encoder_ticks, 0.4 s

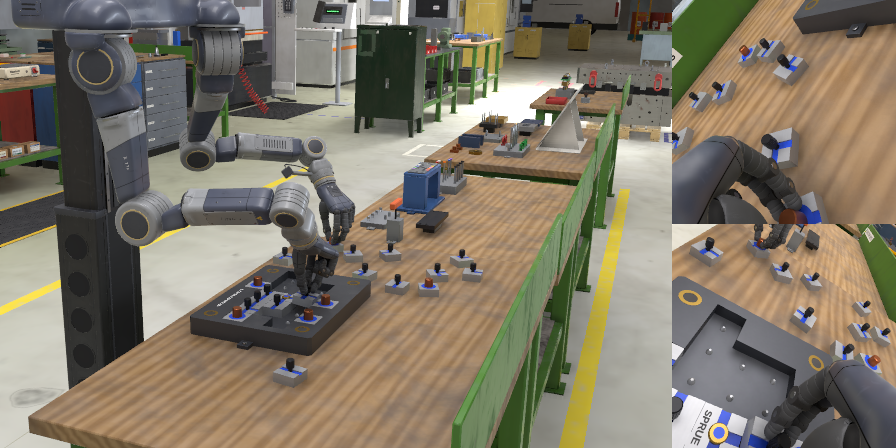R joints -21 16 15 81 34 -90 -71, 417 -30 66, -9 3 -99, 15 99 2, 5, tips 14 36 123, 24 55 126, 6 57 125, -10 43 56, -22 42 51. L joints -47 -32 81 88 67 -71 -75, 296 416 35, 0 1 -100, -87 50 0, 13, tips 15 -31 125, 24 -59 125, 6 -59 125, -10 -40 66, -22 -39 60. Torso joints 751. Base. Camera 1036 -1453 640, -35 90 -27, 93 37 2
1811,2230,2217,2964,2436,1024,1236,5,14,36,123,24,55,126,6,57,125,-10,43,56,-22,42,51,1514,1686,2972,3053,2811,1242,1200,13,15,-31,125,24,-59,125,6,-59,125,-10,-40,66,-22,-39,60,751,0,0,2048

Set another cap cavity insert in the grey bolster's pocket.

1803,2189,2213,2985,2444,1080,1207,0,15,46,121,22,50,124,6,51,123,-10,43,56,-21,41,52,1513,1687,2972,3052,2810,1242,1200,0,16,-43,120,23,-53,124,6,-53,123,-10,-40,61,-20,-39,56,751,0,0,2048
